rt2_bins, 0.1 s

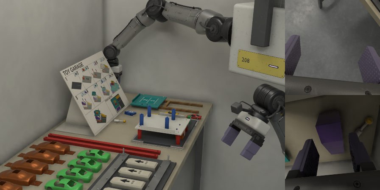R 173 -810 78, 1 1 -100, 53 -85 0, 50. L 466 198 181, 54 -19 -82, -34 -94 0, 94. Base. Camera 1451 893 724, -62 -72 -31, -76 65 2

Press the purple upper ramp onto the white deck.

0 128 128 126 128 128 128 119 128 128 128 128 128 128 0 128 128 128
